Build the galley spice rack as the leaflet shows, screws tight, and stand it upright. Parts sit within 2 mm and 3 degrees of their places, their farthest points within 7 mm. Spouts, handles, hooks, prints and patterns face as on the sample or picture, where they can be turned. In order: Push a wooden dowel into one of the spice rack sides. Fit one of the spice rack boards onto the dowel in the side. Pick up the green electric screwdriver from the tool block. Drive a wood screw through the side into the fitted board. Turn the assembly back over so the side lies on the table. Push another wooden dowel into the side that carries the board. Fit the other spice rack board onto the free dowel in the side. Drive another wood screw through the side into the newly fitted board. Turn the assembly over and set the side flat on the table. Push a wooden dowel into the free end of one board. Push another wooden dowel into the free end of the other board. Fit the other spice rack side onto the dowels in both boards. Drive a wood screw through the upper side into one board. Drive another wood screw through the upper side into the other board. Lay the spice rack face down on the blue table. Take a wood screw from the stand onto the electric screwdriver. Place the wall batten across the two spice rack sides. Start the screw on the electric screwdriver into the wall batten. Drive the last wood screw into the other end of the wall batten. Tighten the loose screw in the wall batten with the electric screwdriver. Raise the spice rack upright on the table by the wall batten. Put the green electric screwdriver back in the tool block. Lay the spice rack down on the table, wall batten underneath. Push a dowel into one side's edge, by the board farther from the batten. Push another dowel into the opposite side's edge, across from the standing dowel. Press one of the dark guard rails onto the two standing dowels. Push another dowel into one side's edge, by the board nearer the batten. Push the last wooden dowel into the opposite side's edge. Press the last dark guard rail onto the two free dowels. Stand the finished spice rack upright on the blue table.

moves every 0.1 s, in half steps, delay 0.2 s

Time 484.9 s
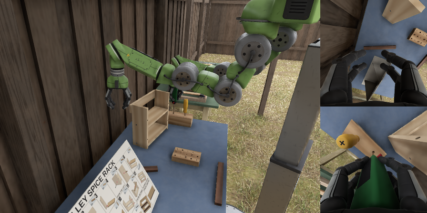C525 R532644595497600501413498451018t520484645i518518645m482518646r482482645e598581551 L459605479498600502600502507035t518525646i518474646m482475647r482525647e533560456

R504530500
R504538500
R504538500500502502500
R504534500
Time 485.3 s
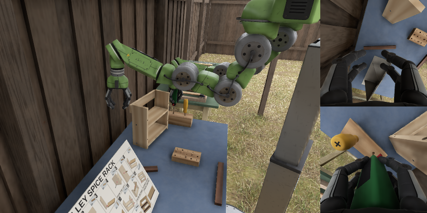C525 R532648596497600501413498451018t520484645i518518645m482518646r482482645e598582551 L459605479498600502600502507035t518525646i518474646m482475647r482525647e533560456

R504528500
R502520500
R504512500
R504504498
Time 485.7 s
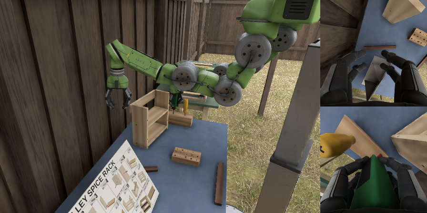C525 R532657596497600501413498451018t520484645i518518645m482518646r482482645e597583552 L459605479498600502600502507035t518525646i518474646m482475647r482525647e533560456

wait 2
R504496500
R504498500t499522489i500467482m500467483r500532483
Rt500508497i500488496m500488496r500512496
Rt500499500i500500501m500500501r500500501
Rt500499500i500501500m500501500r500499500
R504498500t499498500i500501500m500501500r500499500
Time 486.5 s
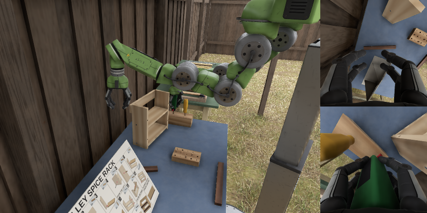C525 R532658596497600501413498451018t520484645i518518645m482518646r482482645e597583552 L459605479498600502600502507035t518525646i518474646m482475647r482525647e533560456

Ri500502499m500502499r500499499
Rt499494500i500506500m500506500r500495500
Rt499485501i500514501m500514500r500486501
Rt499477501i500521501m500521500r500479501
Rt499485501i500515501m500514500r500486501
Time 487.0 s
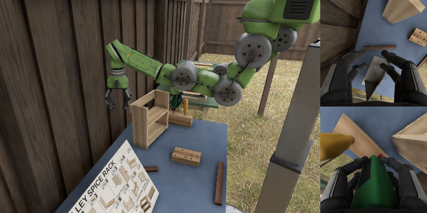C525 R532658596497600501413498451026t520480645i518522645m482522646r482479645e597583552 L459605479498600502600502507035t518525646i518474646m482475647r482525647e533560456

Rt500494500i500507500m500507500r500493500
Rt500501500m500501500
Ri500499500m500499500
hold
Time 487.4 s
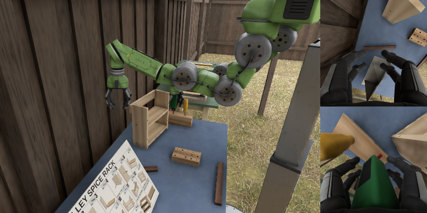C525 R532658596497600501413498451061t519462646i518539647m482539646r482462647e597583552 L459605479498600502600502507035t518525646i518474646m482475647r482525647e533560456

hold
R504492498
R504474498
R506454500
R506434500
R506418500
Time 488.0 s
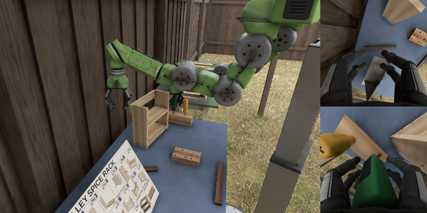C525 R532655596497600501413498451060t519462646i518538647m482538646r482462647e598583551 L459605479498600502600502507035t518525646i518474646m482475647r482525647e533560456

R506398498
R514392505498504498500
R536400527496514498500
R560420552496524496500
